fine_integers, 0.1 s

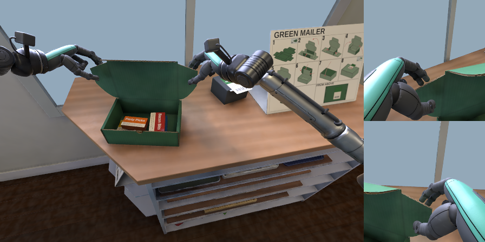R 600 -32 181, 28 61 -74, 95 -8 30, 38, tips 15 21 125, 24 73 125, 6 73 125, -10 40 66, -21 39 60. L 612 275 188, 21 -64 -74, -95 3 -30, 37, tips 15 -21 124, 24 -73 126, 7 -73 126, -10 -40 66, -21 -39 59. Base. Head 0 42. Camera 118 0 473, 69 0 -73, 0 -100 0
59958,-3186,18099,-19069,-19553,-9860,3753,1517,2053,12453,2398,7308,12509,622,7302,12537,-1000,4016,6567,-2122,3880,5991,61209,27545,18808,17649,-20306,9652,3738,1506,-2071,12392,2355,-7314,12581,653,-7304,12555,-1003,-4027,6596,-2138,-3915,5946,0,0,0,5,7324

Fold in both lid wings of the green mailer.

59946,-3196,18104,-19072,-19549,-9857,3516,1521,2341,12454,2396,7111,12508,620,7055,12535,-1006,4028,6570,-2093,3871,5990,61163,27550,18839,17649,-20304,9650,3497,1511,-2262,12443,2354,-6972,12582,651,-6998,12553,-943,-4029,6595,-2065,-3867,5946,-3,9,1,8,7323
